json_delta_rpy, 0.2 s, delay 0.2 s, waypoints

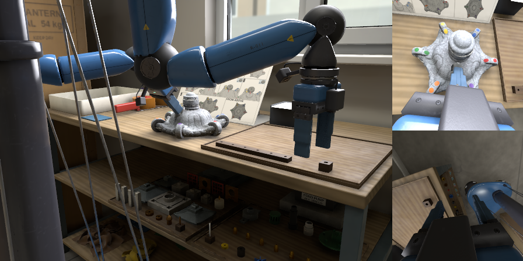R 157 -525 100, 0 0 -100, -93 37 0, 71. L 449 -55 86, 60 -26 -76, -40 -92 0, 0. Base. Camera -498 -594 296, 87 43 -25, 44 -90 -1

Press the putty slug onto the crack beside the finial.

{"right": {"position": {"x": 1.5, "y": -0.3, "z": -0.3}, "rotation": {"roll": -0.2, "pitch": 0.2, "yaw": 0.0}}, "left": {"position": {"x": -5.1, "y": 2.9, "z": 13.4}, "rotation": {"roll": 3.3, "pitch": 6.9, "yaw": 0.2}, "grip": 0.27}, "base": {"forward": 0.1, "left": 0.2, "turn_left": 0.0}}
